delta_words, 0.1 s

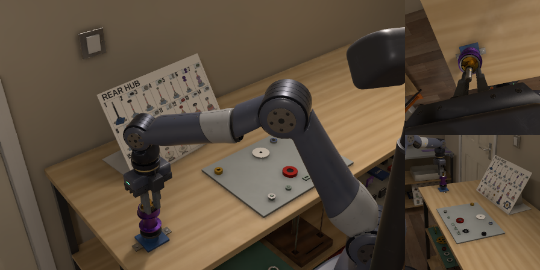R -160 805 924, 1 100 0, 76 0 65, 19. Base. Camera 938, -2 54 84, 100 4 0

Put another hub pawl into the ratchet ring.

R right 4 up 10 near 4 tipaway 0 B500500500
